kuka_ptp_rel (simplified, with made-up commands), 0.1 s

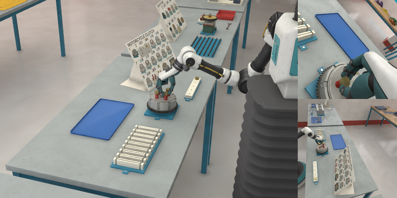R joints 12 14 104 17 -79 -1, 501 -290 126, 0 1 -100, 100 9 0, 16, tips 14 29 124, 24 59 125, 6 61 126, -10 40 61, -21 40 55. Torso joints 449. Base. Camera 482 1543 1054, 5 -88 -47, -100 -6 1

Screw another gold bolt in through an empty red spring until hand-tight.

PTP_REL {A1 0.91, A2 -3.78, A3 -1.94, A4 -10.01, A5 -1.11, A6 9.31}
GRIP(1.5)
SET_middle({middle_x 0.6, middle_y 1.0, middle_z 0.1})
SET_little({little_x -0.6, little_y 0.0, little_z -1.5})
